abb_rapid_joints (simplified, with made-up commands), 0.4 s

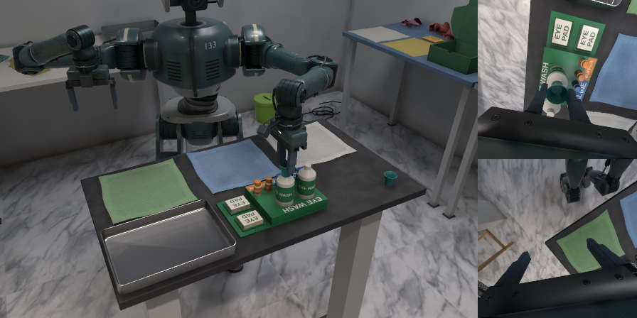R joints 103 79 -72 132 -66 110 -122, 289 -301 1025, 0 1 -100, 0 100 1, 110. L joints 92 35 -80 69 -93 101 -36, 571 243 956, 0 0 -100, -94 -35 0, 38. Torso joints 324. Base. Camera 1494 45 1575, -84 6 -54, 8 100 -1
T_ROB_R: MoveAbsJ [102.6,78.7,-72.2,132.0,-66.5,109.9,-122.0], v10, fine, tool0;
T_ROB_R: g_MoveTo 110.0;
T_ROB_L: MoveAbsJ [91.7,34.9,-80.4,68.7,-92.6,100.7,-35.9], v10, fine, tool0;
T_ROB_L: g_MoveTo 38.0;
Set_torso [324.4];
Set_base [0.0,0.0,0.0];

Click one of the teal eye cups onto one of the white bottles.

T_ROB_L: MoveAbsJ [92.0,35.0,-80.4,68.8,-92.5,101.0,-35.9], v10, fine, tool0;
T_ROB_L: g_MoveTo 28.3;
